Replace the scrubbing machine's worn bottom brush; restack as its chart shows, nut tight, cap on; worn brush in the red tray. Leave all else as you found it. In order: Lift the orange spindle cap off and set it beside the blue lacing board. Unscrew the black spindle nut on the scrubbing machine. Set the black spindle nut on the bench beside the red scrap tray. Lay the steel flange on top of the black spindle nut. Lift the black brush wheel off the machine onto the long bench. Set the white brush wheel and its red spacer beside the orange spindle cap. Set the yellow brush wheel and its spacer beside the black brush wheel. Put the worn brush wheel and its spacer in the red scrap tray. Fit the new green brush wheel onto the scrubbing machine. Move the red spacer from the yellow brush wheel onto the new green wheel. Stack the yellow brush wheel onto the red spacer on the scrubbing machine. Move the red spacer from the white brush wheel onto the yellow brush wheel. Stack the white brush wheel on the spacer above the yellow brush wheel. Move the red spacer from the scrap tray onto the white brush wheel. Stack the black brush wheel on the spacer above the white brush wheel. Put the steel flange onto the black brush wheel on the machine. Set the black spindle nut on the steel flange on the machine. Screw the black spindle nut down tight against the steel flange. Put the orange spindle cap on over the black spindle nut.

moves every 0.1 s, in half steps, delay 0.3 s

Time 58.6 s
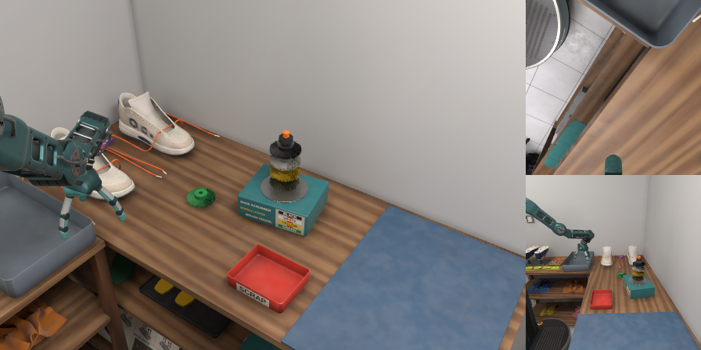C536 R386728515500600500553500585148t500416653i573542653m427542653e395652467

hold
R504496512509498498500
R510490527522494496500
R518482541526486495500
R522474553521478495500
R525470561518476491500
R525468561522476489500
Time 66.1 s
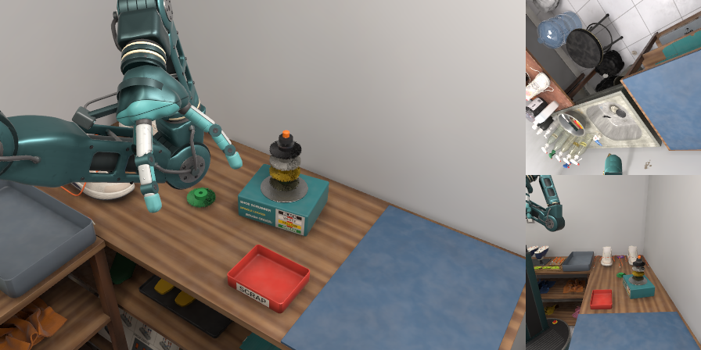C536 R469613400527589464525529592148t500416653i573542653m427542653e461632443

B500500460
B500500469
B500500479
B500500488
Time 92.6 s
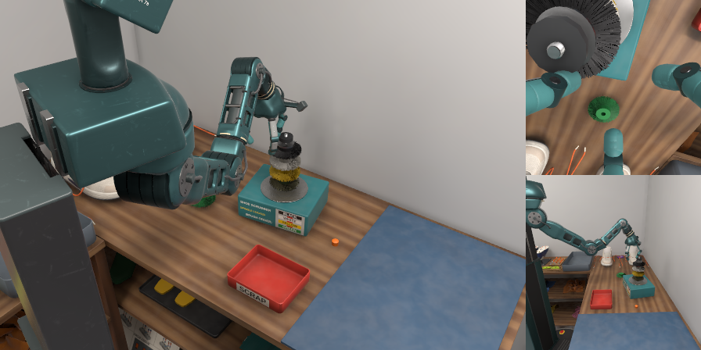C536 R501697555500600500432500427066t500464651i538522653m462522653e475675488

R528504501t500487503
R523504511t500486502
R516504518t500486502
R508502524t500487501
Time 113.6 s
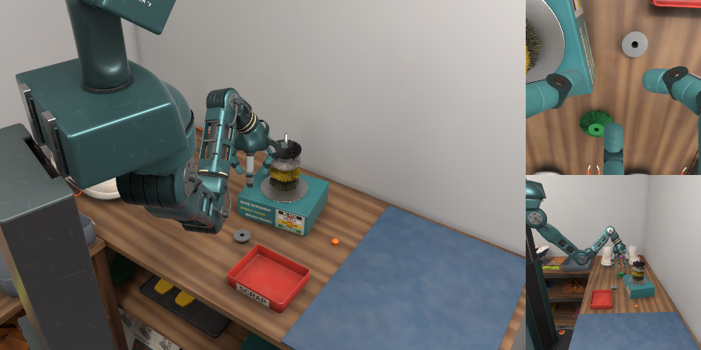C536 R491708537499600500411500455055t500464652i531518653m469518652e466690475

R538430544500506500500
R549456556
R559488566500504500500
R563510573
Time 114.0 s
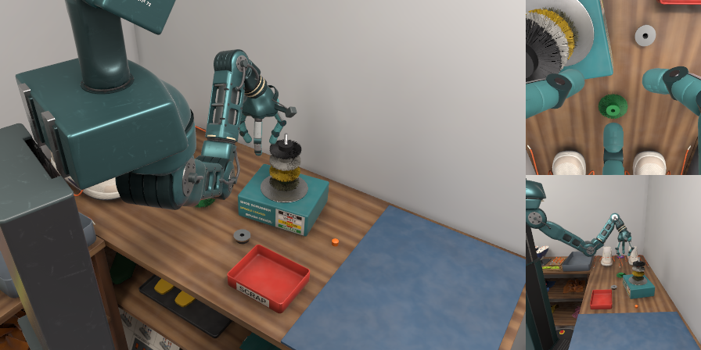C536 R497687544500600500409500458055t500464652i531518653m469518652e470676488

R555518564503502500500
R540514548503502500500
R522508526
R507504510
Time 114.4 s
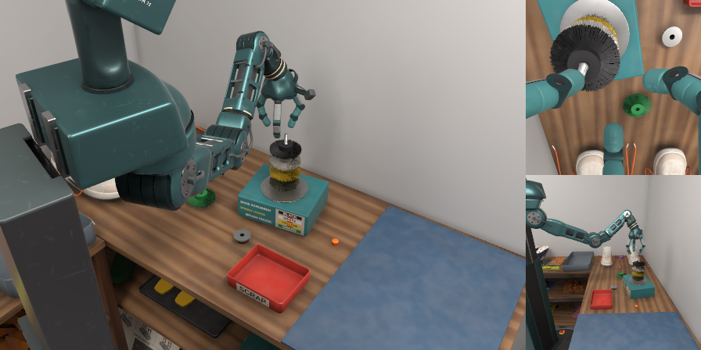C536 R510685558500600499408499460055t500464652i531518653m469518652e477662496

hold
hold
R500520500
R500542500
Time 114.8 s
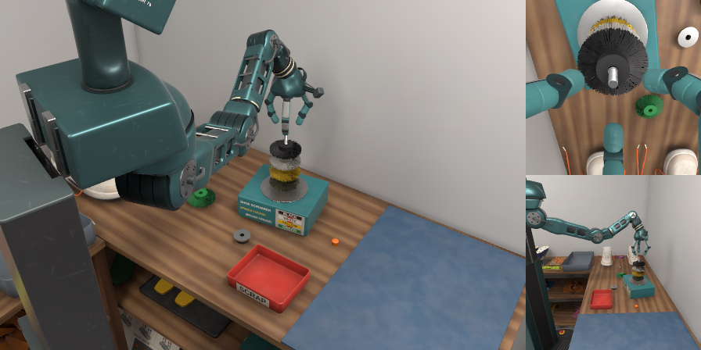C536 R514687563499600500408499461055t500464652i531518653m469518652e480654498

R499560498
R500562500
R500550500
R500530500t500503500i497498499m502499500
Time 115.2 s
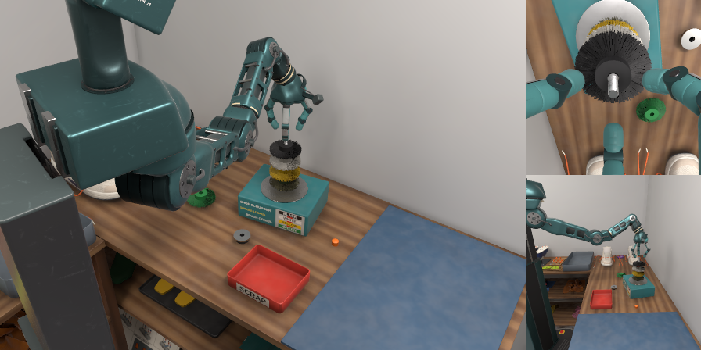C536 R514693563499600500408499461055t500464652i531518653m469518652e480657497

R500514500502500499500t500505500i495497499m503498500
R500506500t500505500
Rt500505500i496498500m503498500
Rt500505500i496498500m503498500
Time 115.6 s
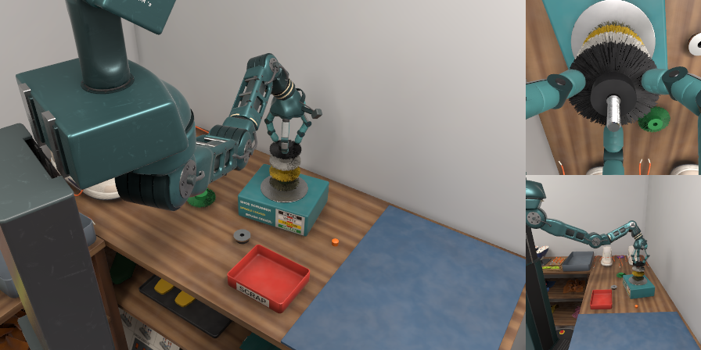C536 R514702563500600500408500461052t500466652i530517653m470517652e479661495

Rt500505500i496498500m503498500
Rt500505500i496498500m503498500
Rt500505500i496498500m503498500
Rt500499500i496498500m503498500
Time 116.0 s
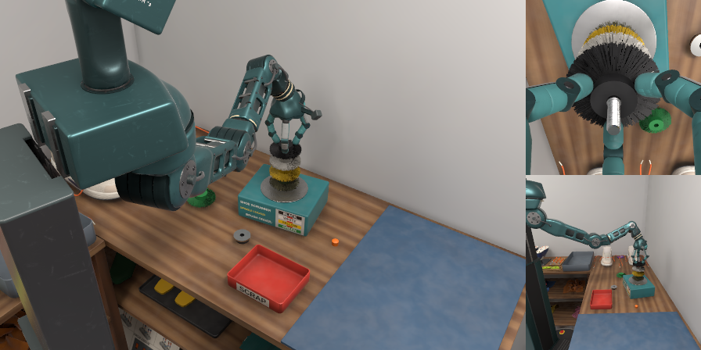C536 R514702563500600500408500461042t500472652i525515652m473515652e479662495

R499498498t500501500i499500500m500500501
R499490498t500505498i496498498m504498499
R500478500t500509497i492495496m508495497
R500460500t500511496i489494495m511493495
R499448498
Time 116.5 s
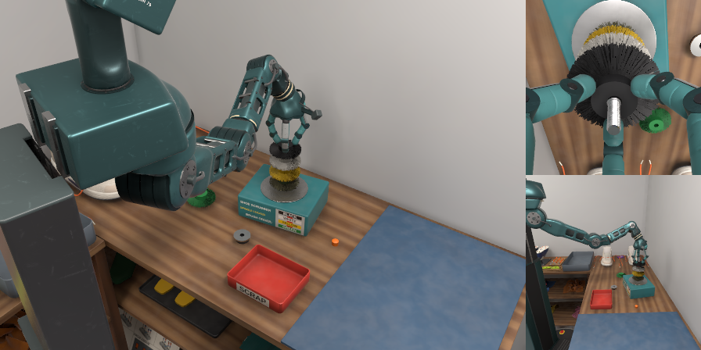C536 R514702563500600500408500461036t500474653i522513653m476514653e479662495

R499442498
R500442500
R501452502
R500466500
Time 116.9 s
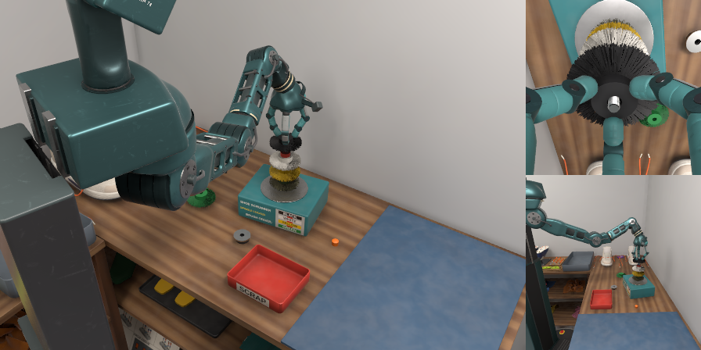C536 R514695563500600501408500461033t500476653i521512652m477513652e479659496

R500482500
hold
hold
R478496494500498500500
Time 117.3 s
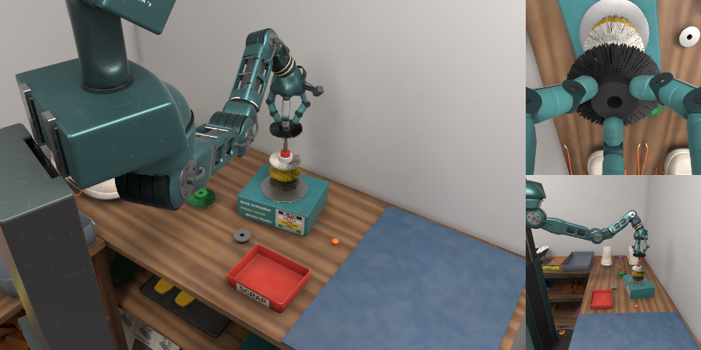C536 R514685563500600501408500461033t500476653i521512652m477513652e480654498

R452494485500494500500
R426494477500490500500
R408498473500488500500
R403512472497486500500
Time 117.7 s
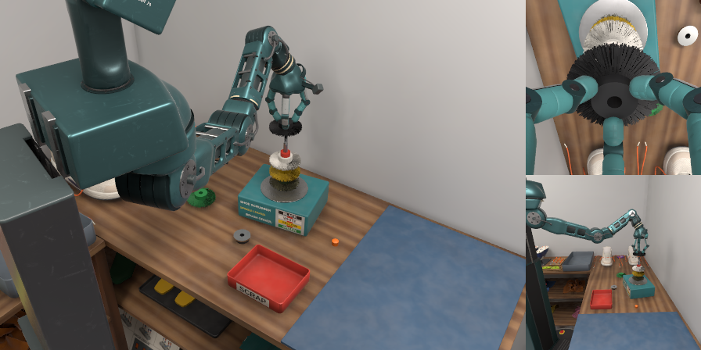C536 R512684562500600500408500460033t500476653i521512652m477513652e479655498

R404528474497484500500
R412546475498484501500
R421560476500484500500
R427572479500484500500
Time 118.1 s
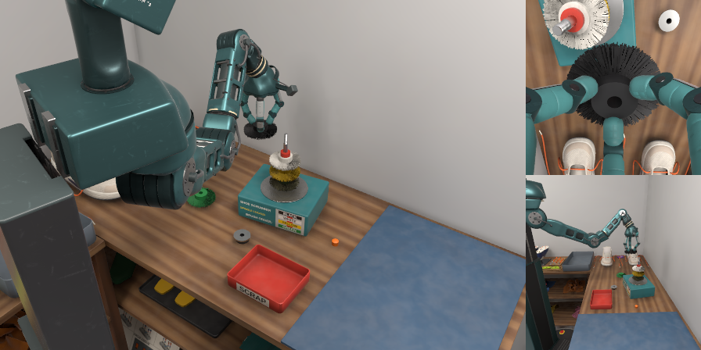C536 R494684558500600500412501452033t500476653i521512652m477513652e469665496

R430576479498484501500
R431578481500482503500
R433576482501482502500
R434578481500484500500
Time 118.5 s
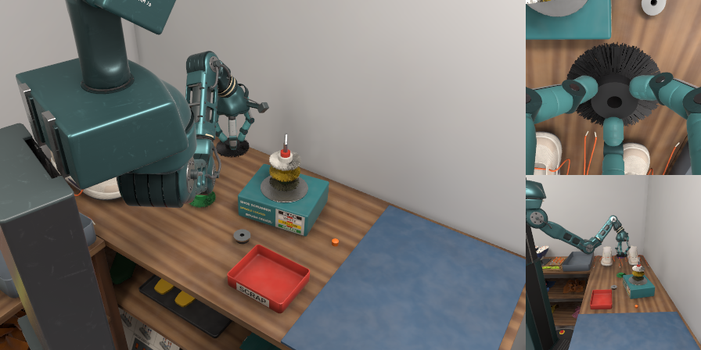C536 R476696553501600500419501442033t500476653i521512652m477513652e459677489

R433578480500484500500
R433578480500484500500
R433578480500484500500i491494496m510493495
R436580480500484503500i491494496m510493495
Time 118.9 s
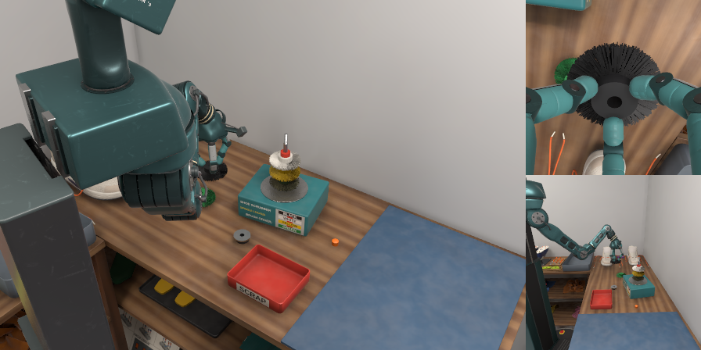C536 R461713549500600500427500432033t500476653i521512652m477513652e452687479

R441580484500486503500i491494496m509493495
R453580487500490500500i491494496m509493496
R468580491502492499500i491494496m509493496
R482576496i491494496m509493496
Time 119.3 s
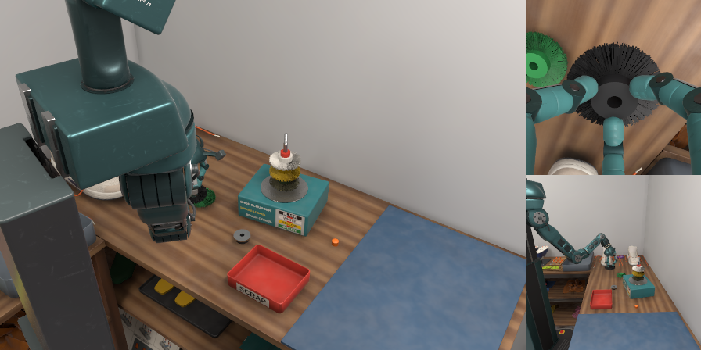C536 R447731545500600500436500424033t500476653i521512652m477513652e447694470

R492568496501498502500i491494496m509493496
R499546498i491494496m509493496
R500526500t500507497i493495497m507495497
R500512500t500502499i498498499m502498499
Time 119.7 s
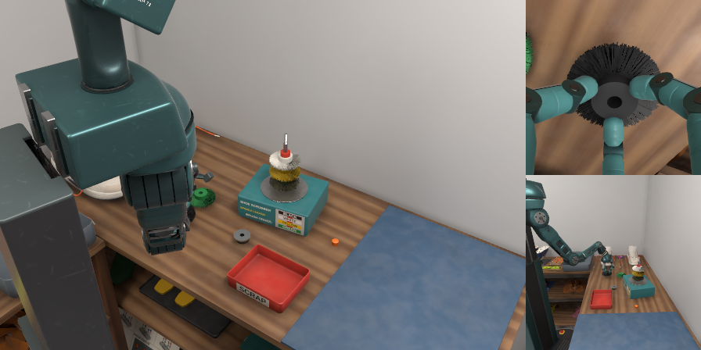C536 R439748543500600500440500420033t500476653i521512652m477513652e445697466

R500504500t500499500i501500500m499500500
Rt500499500i501501500m499501500
Rt500498500i502501500m499501500
R500500500t500498500i502501500m498501500
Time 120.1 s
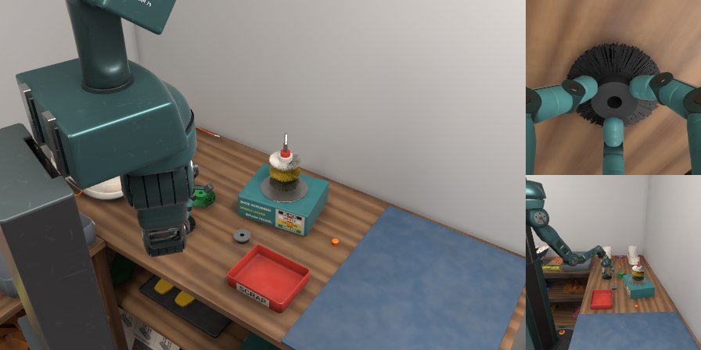C536 R438755543500600500440500420034t500476653i521512652m477514652e445697465

Rt500494500i504502500m496503500
Ri504502500
Rm498501500
R500496500t500498499i503502500
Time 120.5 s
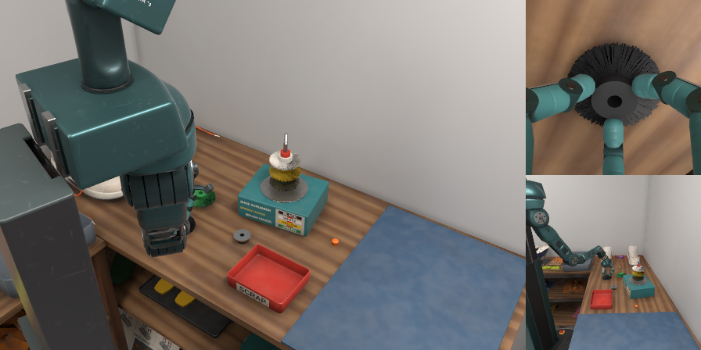C536 R438756543500600500441500420039t500473653i523514652m475515652e445697465

R500476500500502500500t500496499i504502500m498501500
R503450500500504500500t500497500
R510424503500508500500
R519406506499510498500
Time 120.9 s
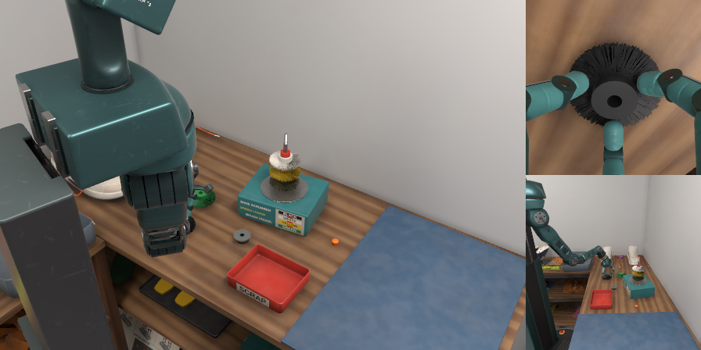C536 R438755543500600500441500420048t500468653i527516652m471516652e445697465

R534400510499512498500
R549406513498514501500
R562414517498514501500
R569420519499514498500
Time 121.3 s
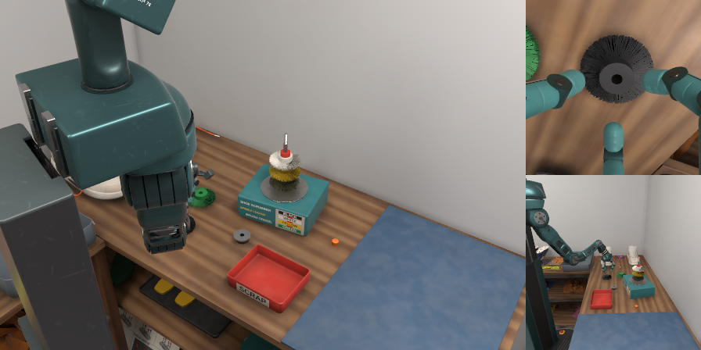C536 R440740544500600501436501423054t500465652i530518652m470517652e445696467

R571422520499516498500
R571422520500516500500
R573422521500514500500
R573424521500514500500
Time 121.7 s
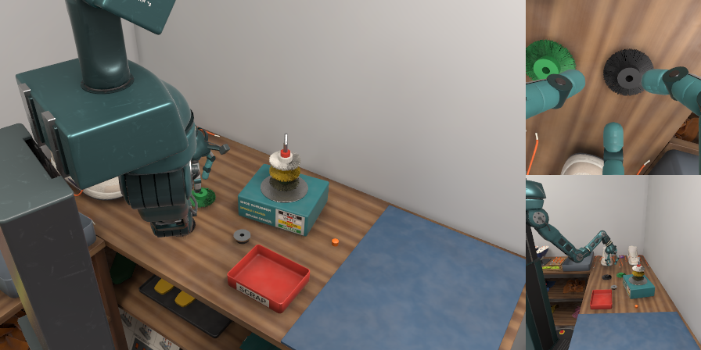C536 R453721547500600500429500430054t500465652i530518652m470518652e449691475

R571424520499516498500
R571422520499516498500
R573422521500516500500
R575430522500516500500
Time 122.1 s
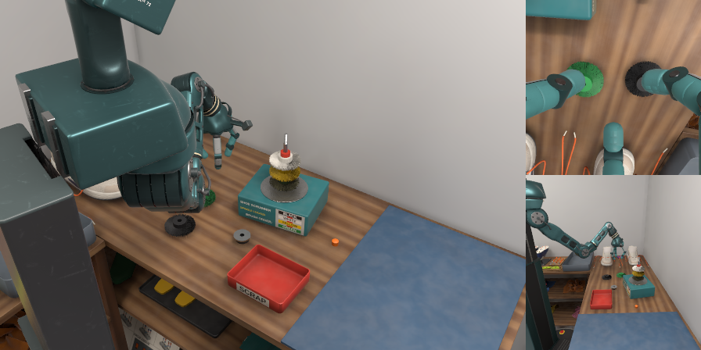C536 R469704551500600500421500438054t500465652i530518652m470518652e456682484

R585448524500514500500
R595468527500514500500
R600492528502514499500
R599510527502514499500
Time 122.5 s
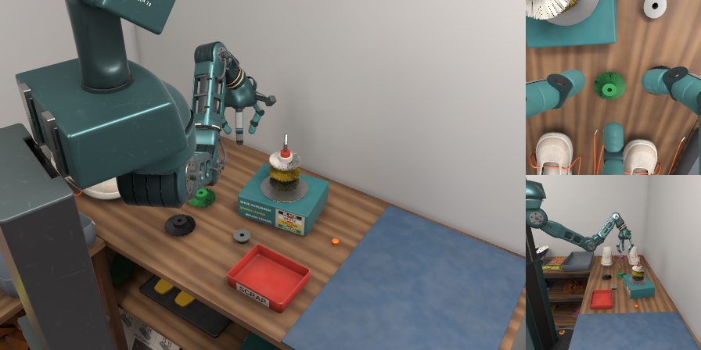C536 R485688555500600500414500449054t500465652i530518652m470518652e464670494

R581518522502510499500
R557514517502508499500
R529508509
hold
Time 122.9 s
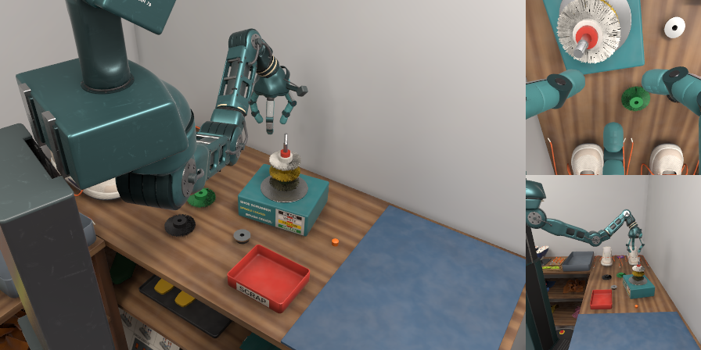C536 R503684560500600500410500457054t500465652i530518652m470518652e476659497

hold
hold
R500522500
R501544502
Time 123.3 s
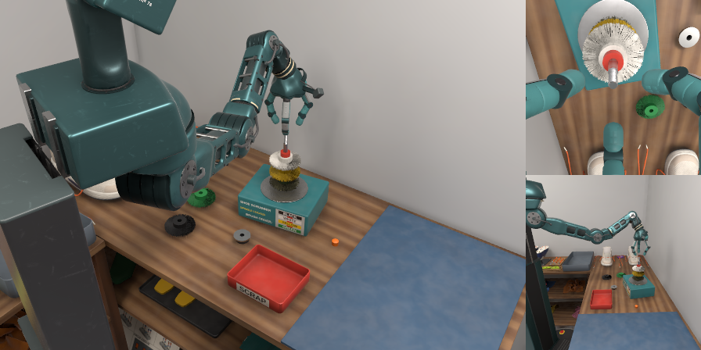C536 R514687563500600500408500461054t500465652i530518652m470518652e480655498

R501564502
R500574500
R499576498
R500570500
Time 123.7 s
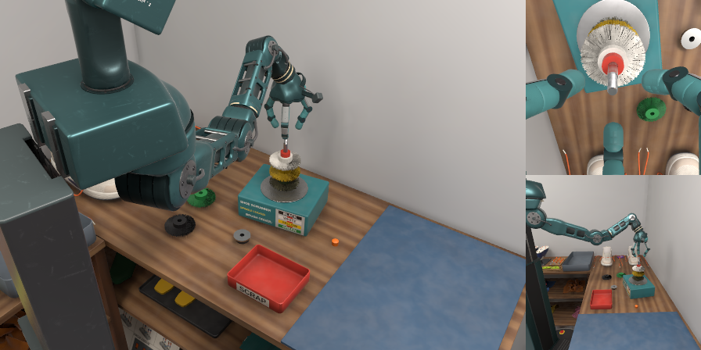C536 R514691563500600500408500461054t500465652i530518652m470518652e480658497

R500552500
R500532500t500503500i498499500m501499500
R500514500t500505500i496498500m503498500
R500506500t500505500
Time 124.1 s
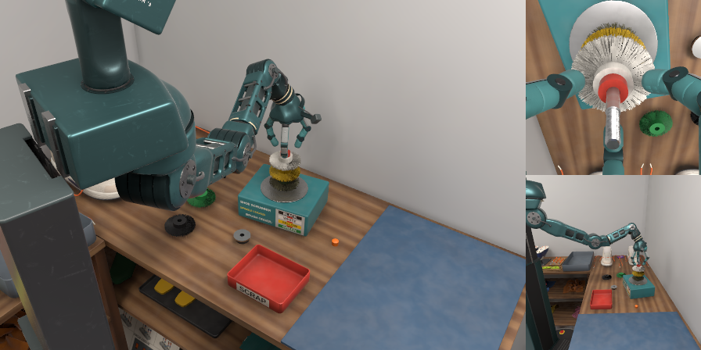C536 R514707563500600500408500461054t500465652i530518652m470518652e479664494

Rt500505500i496498500m503498500
Rt500505500i496498500m503498500
R500500500t500505500i496498500m503498500
Rt500505500i496498500m503498500
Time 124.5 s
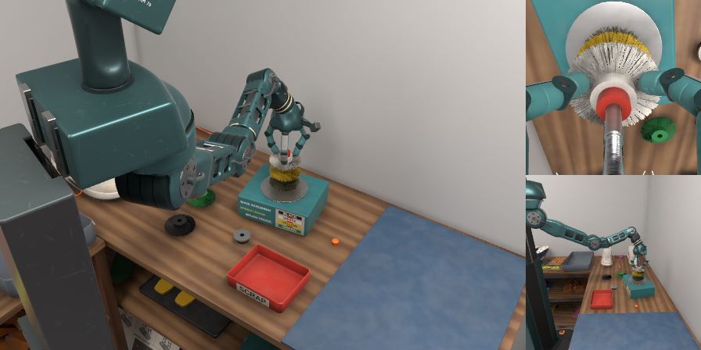C536 R514712563500600500408500461047t500469652i528516652m472516652e479665493

Rt500501500i496498500m503498500
Rt500499499i496498500m503498500
R499498498t500502499i499499500m501500500
R499488498t500507498i496497498m504498498
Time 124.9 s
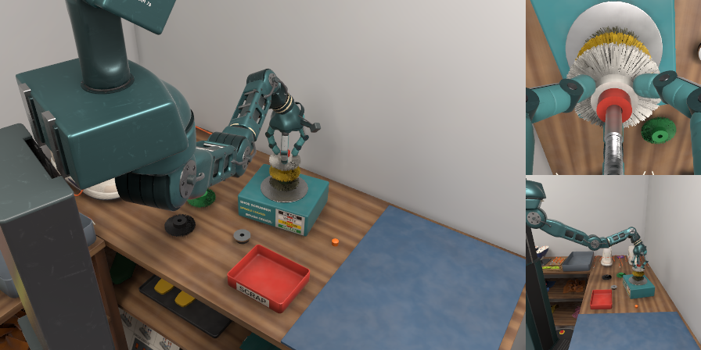C536 R514712563500600500408500461037t500475653i523513652m475514652e479665493

R500476500t500510497i492495496m508495497
R500456500t500511496i490494495m510494495
R499442498m510494496
R499432498
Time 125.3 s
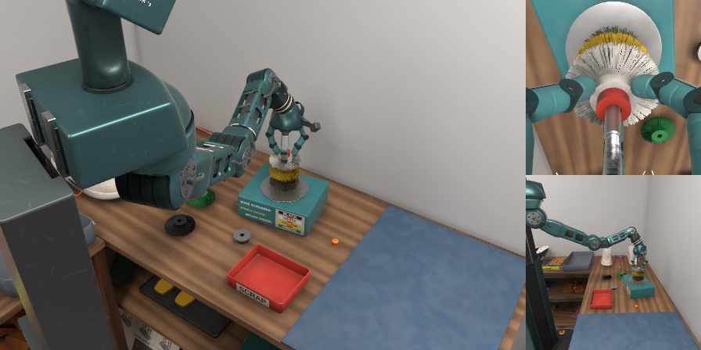C536 R514711563500600500408500461036t500475652i522513653m476514652e479665493

R500430500t500509497
R500432500
R499436498
R499446498
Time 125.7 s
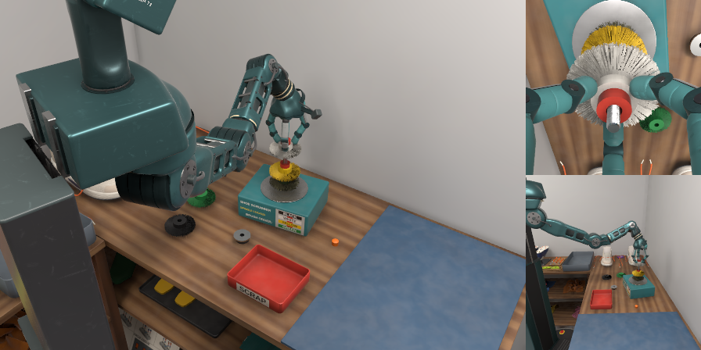C536 R514700563500600501408500461033t500476652i521512652m477513652e479662495

R500462500
R501480502
hold
hold
